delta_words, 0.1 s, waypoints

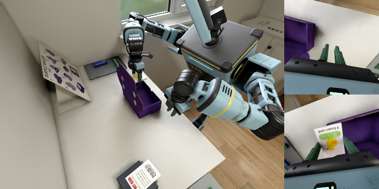R -41 569 698, -1 100 1, 46 2 -89, 74. L 129 545 409, -9 99 15, 49 17 -86, 20. Base. Camera 1512, -1 72 69, 100 1 0

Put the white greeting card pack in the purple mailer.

R right 31 down 7 near 88 cw 3 close 5 L right 0 B500500500
